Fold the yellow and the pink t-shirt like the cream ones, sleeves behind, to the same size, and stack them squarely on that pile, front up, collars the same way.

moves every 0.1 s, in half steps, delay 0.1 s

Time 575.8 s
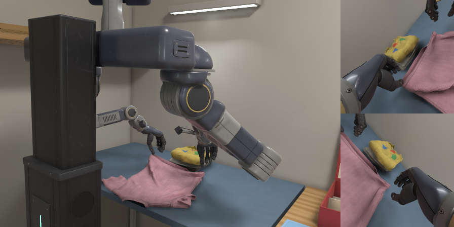C509 R540601546504599514524485596026t515527624i521567625m504567625r487568622l472570609e567565443 L489602588514599507410516458026t515474624i521433625m504433625r488432622l472430610e396570530

R496492490500494500500 L496494498500508500500
R496494488500494500500 L496494498500508500500
R496494488500494500500 L498496498500508500500
R496494488498494500500 L496496500500506502500
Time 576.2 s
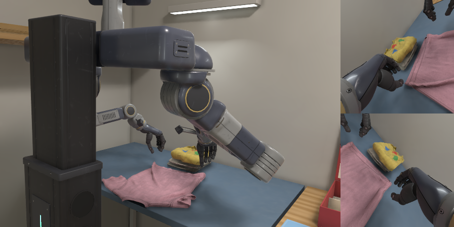C509 R539600545504599515520485597026t515527624i521567625m504567625r487568622l472570609e568565442 L488601588514599506408516463026t515474624i521433625m504433625r488432622l472430610e395569531

R496494488498494500500 L496496500500506502500
R496496488500496500500 L496496498500508500500
R494496488500496502500 L496496498500508500500
R494496488500494502500 L496496498500506500500e498490510
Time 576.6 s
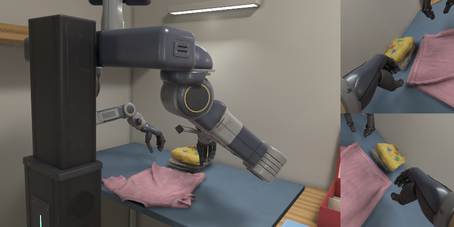C509 R538599542503599514516486598026t515527624i521567625m504567625r487568622l472570609e569565440 L487601589514599505406515469026t515474624i521433625m504433625r488432622l472430610e395568532

R496494490500494500500e510492494 L496496498500508500500
R496494490500494500500 L496496500500508500500
R496496488500494500500 L496498500500506500500
R496498488500494500500 L496498498500506500500
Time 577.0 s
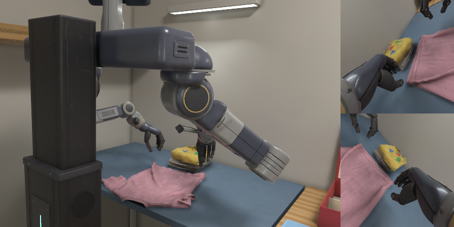C509 R537598540502599514512486598026t515527624i521567625m504567625r487568622l472570609e570564438 L486600589514599504405515474026t515474624i521433625m504433625r488432622l472430610e395566534

R494498488500494500500 L496498498500506500500
R494498488500496500500 L496498498500508500500
R496498488500496500500 L496498500500508502500
R498498490
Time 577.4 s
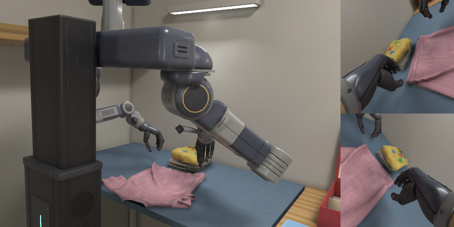C509 R536598538501599514508486599026t515527624i521567625m504567625r487568622l472570609e571564436 L485600589514599503403514479026t515474624i521433625m504433625r488432622l472430610e395565535

R498498494 L498498498
hold
hold
R496498490498496500500t500498500i500501500m500502500r500502500l500501500 L498498488500502500500
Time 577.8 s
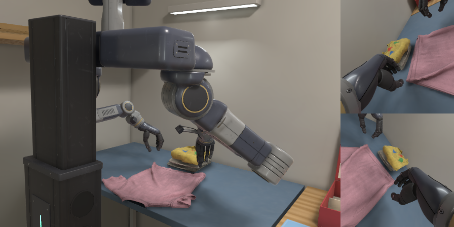C509 R535598537501599514507486599026t515527624i521567625m504567625r487568622l472570609e571564436 L485600589514599503403514480026t515474624i521433625m504433625r488432622l472430610e395565535

R490500482496490500500t500490500i500510500m500510500r500510500l500510500 L496498478
R486500470496486498500t500483500i500517500m500516500r501512500l501515500 L492498468500504500500
R482498462496482498500m500514500r500512500 L490498458500506502500
R476498456494478498500r500509500e514482480 L490500450500508502500e484504480
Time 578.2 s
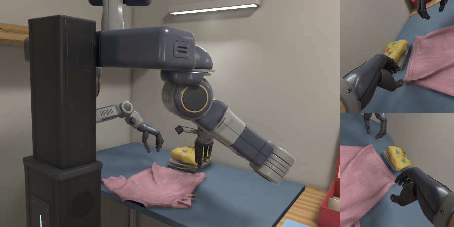C509 R532598532501599511496489599054t515513625i521582625m504581626r488579622l473584609e572563433 L483600583513599503402513483026t515474624i521433625m504433625r488432622l472430610e392567531

R474500452492476496500m500503500l500503500e518478482 L488500446500508502500e482504478
R474502450492474496500 L486502446500510502500
R476502450490472496500 L486504446498510504500
R476502452490472498500 L486504448498510504500
